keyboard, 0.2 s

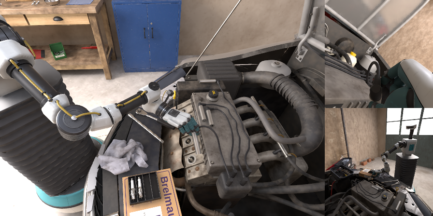R 126 603 449, 55 75 -36, 59 -65 -48, 6, tips 16 33 124, 19 63 125, 6 45 63, -10 43 56, -22 42 51. Camera 1454, 0 71 70, 100 0 0

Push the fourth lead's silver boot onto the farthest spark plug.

> a6 f1 s3 i6 e1 l5 x6
